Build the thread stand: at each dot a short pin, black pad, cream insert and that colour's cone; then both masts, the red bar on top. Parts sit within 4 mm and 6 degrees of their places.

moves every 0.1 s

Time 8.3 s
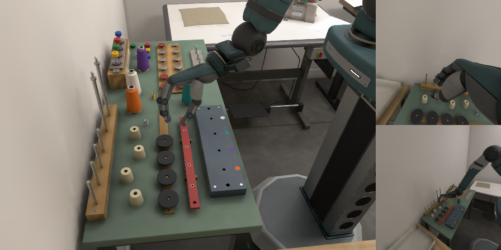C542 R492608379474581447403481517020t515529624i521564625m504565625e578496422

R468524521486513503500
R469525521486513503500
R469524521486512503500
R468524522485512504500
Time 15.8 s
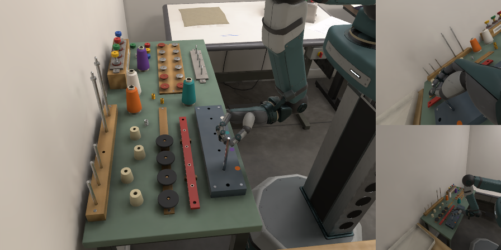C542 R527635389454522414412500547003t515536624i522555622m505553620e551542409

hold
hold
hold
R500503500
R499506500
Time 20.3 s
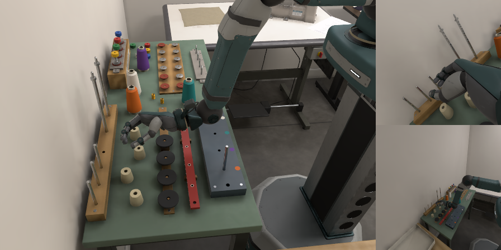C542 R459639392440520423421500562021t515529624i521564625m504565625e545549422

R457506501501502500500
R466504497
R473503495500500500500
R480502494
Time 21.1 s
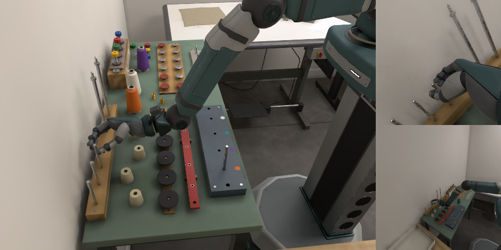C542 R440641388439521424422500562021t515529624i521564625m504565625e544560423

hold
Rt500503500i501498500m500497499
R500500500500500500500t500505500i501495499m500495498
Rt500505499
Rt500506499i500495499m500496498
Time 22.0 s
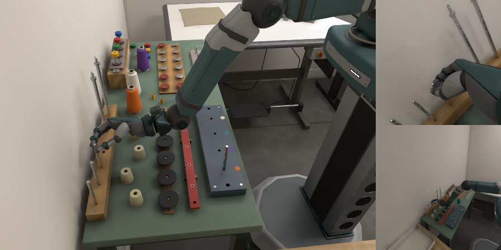C542 R440641388439521424422500562004t516537624i521556623m504556621e544560423

Rm500496498
Rt500508498m500496498
hold
hold
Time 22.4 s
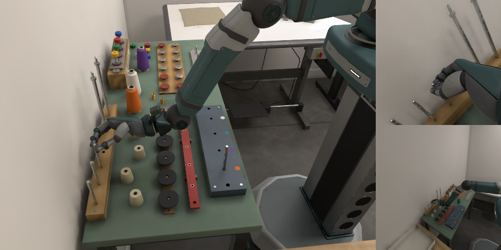C542 R440641388439521424422500562003t515537624i521556623m504555620e544560423

R500492500
R500483500
R501475500
R504474501
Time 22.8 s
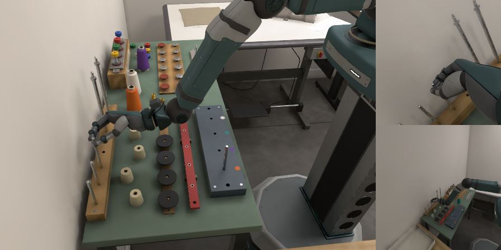C542 R440634389439521424422500562003t515537624i521556623m504555620e544555423

R516476503
R530480506
R544487508
R552493509500499500500
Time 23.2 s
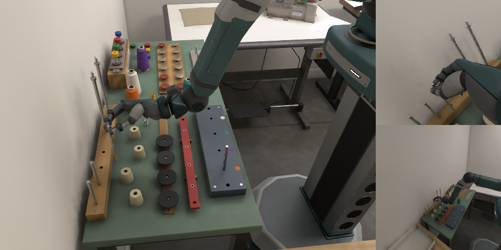C542 R454627392439521424422500562003t515537624i521556623m504554620e546541424

R557497510
R558498510
R559498510500499500500
R558499509
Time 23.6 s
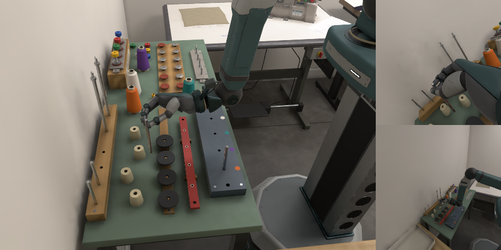C542 R478626397439521423421500562003t515537624i521556623m504554620e549532424

R558499509500499500500
R558498509
R558498510500499500500
R558498510
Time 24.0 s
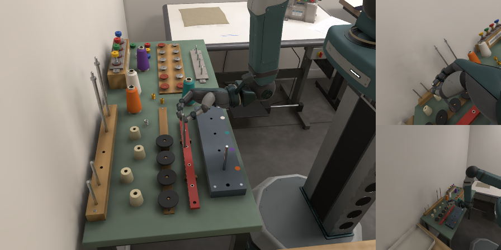C542 R501625401440522423421500561003t515537624i521556623m504554620e551528424

R557499510500499500500
R555502509
R546509508499499500500
R534515505
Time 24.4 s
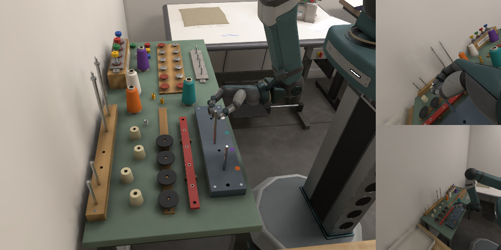C542 R522627406441522422420500560003t515537624i521556623m504554620e550532422

R519519502
R508518500
R502512500
hold
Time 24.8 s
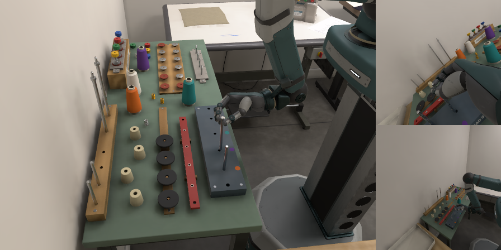C542 R525632406441522422420500560003t515537624i521556623m504554620e547542421

hold
hold
R498502501
R497504503500501500500
R497505503
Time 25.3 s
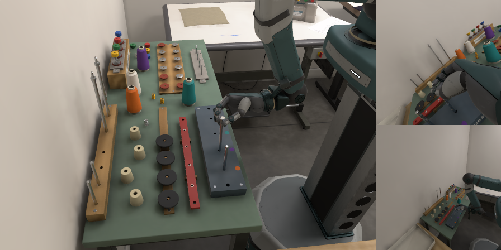C542 R524633406441522422420500560003t515537624i521556623m504554620e546543421

R499504502
R500503500
R500502500
hold
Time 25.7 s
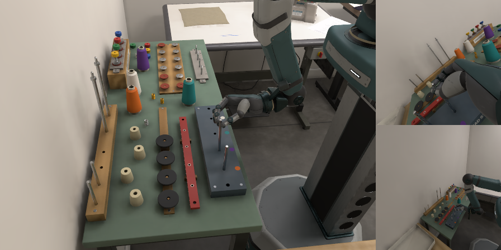C542 R524635407441522422421500561003t515537624i521556623m504554620e546544422

hold
hold
R501503500
R502507499
R503509498500499500500
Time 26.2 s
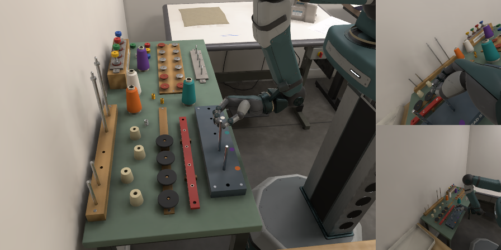C542 R524636407441522422420500561003t515537624i521556623m504554620e546546421

R503510498
R502511499
R500510500
R500506500
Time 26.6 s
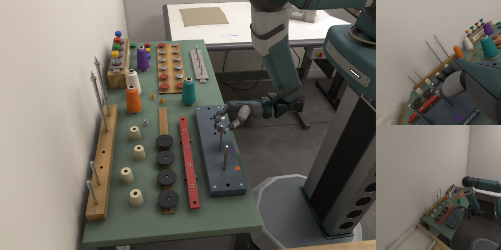C542 R525640406441522422420500560003t515537624i521556623m504555620e545551421

hold
hold
Rt500504499i500498499m500498499
Rt500501500i500500501m500499500
Rt500498500i500502500m500502500
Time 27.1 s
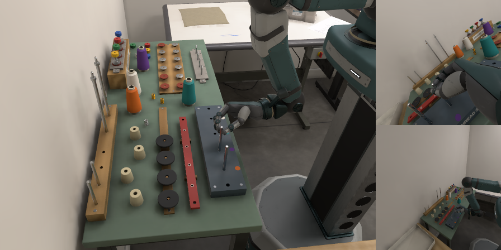C542 R525641406441522422420500560004t515537624i521557623m504555620e545551421

Rt500496500i500504500m500504500
hold
Rt500494500m500502501
Ri500502501m500503503
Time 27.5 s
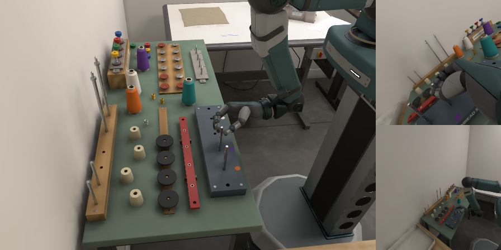C542 R525641406441522422420500560012t515532624i521560623m504558620e545551421

Ri500503502m500504504
Rm500504503
Ri500502501m500503502
R500497500m500502501
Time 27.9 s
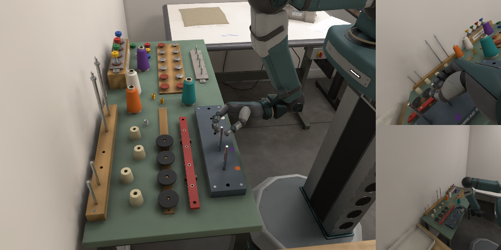C542 R525641406441522422420500560019t515529624i521563625m504563624e545551421

R500489500i500501500m500502501
R498481499
R495473498
R487472495
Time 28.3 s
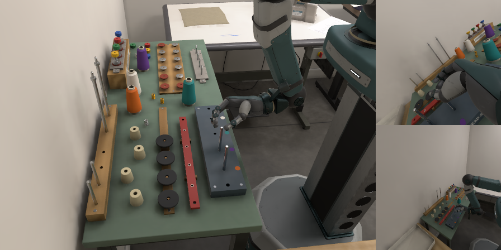C542 R524634406441522422420500560020t515529624i521564625m504565625e546543421

R473477490
R460483486500499500500
R452488483
R450491483
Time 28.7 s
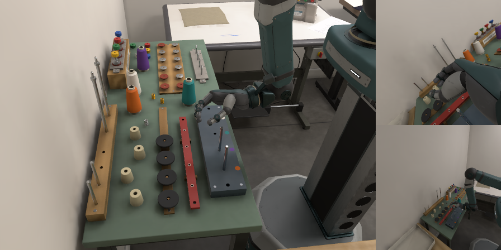C542 R510626400442522421419500559020t515529624i521564625m504565625e551530421

R449493483
R449495483500500500500
R449496483
R448497484501500500500
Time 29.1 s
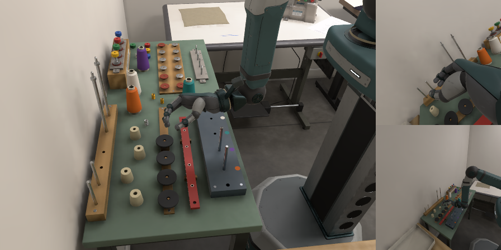C542 R489624393443521420419501558020t515529624i521564625m504565625e552528421

R448500484501500500500
R449505484500500500500
R451512484
R454520486500500500500
